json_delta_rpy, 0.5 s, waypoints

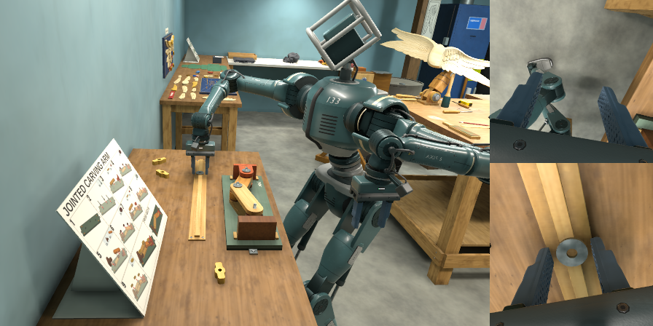R 435 -301 26, 0 0 -100, 92 -39 0, 41. L 272 420 157, 0 0 -100, 94 -34 0, 60. Base. Camera 957 973 631, -46 -80 -38, -88 47 6

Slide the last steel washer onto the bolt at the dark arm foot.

{"right": {"position": {"x": -0.3, "y": 0.9, "z": 11.9}, "grip": 0.01}, "left": {"position": {"x": 0.1, "y": 0.0, "z": 0.0}}}
